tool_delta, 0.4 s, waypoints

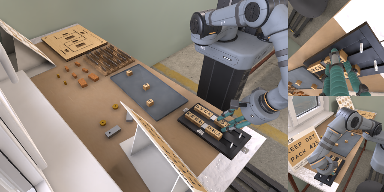R 297 637 511, -33 88 34, 60 47 -64, 38. Base. Camera 1474, -2 69 73, 100 3 0

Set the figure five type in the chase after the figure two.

R478457490493500515512 B500500500
